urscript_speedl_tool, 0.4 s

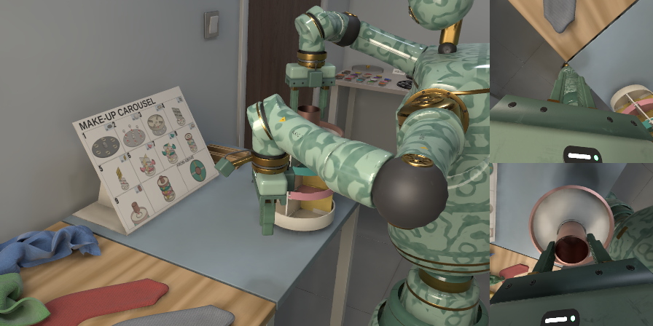R 166 371 1177, 1 100 0, 98 -1 18, 58. L 55 477 817, 1 100 5, -11 -5 99, 22. Base. Camera 1440, 1 40 92, 100 -3 0

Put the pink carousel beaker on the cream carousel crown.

speedl(in_tool([-0.001, -0.001, 0.000, 0.01, -0.02, 0.00]), a=5) # right
rq_move(69) # right
speedl(in_tool([0.000, 0.000, 0.000, 0.00, 0.00, 0.00]), a=5) # left
rq_move(205) # left
set_base([0.000, 0.000, 0.000])
